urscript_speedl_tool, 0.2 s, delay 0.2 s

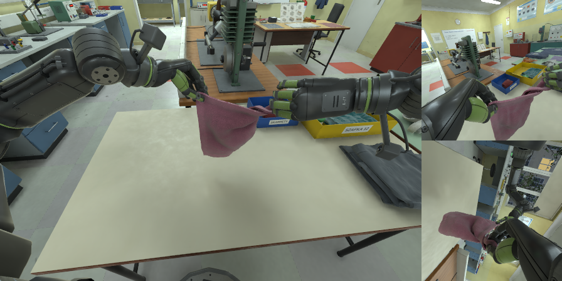R 168 214 344, -31 43 85, -94 1 -34, 0, tips 17 46 122, 21 60 126, 4 57 124, -12 53 122, -28 56 109. L -25 215 384, 57 82 5, -28 26 -92, 0, tips 17 -44 123, 22 -58 126, 4 -56 125, -12 -52 122, -28 -54 109. Base. Head 10 44. Camera 528, 0 70 72, 100 0 0

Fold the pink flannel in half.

speedl(in_tool([-0.024, -0.014, 0.049, 0.57, -0.16, 0.20]), a=5) # right
rq_move(255) # right
set_thumb([0.000, 0.000, 0.000]) # right
set_index([0.000, 0.000, 0.000]) # right
set_middle([0.000, 0.000, 0.000]) # right
set_ring([0.000, 0.000, 0.000]) # right
set_little([0.000, 0.000, 0.000]) # right
speedl(in_tool([-0.009, -0.055, 0.005, 0.00, 0.00, 0.00]), a=5) # left
rq_move(255) # left
set_thumb([0.000, 0.000, 0.000]) # left
set_index([0.000, 0.000, 0.000]) # left
set_middle([0.000, 0.000, 0.000]) # left
set_ring([0.000, 0.000, 0.000]) # left
set_little([0.000, 0.000, 0.000]) # left
set_base([0.000, 0.000, 0.00])
set_head([0.00, 0.00])
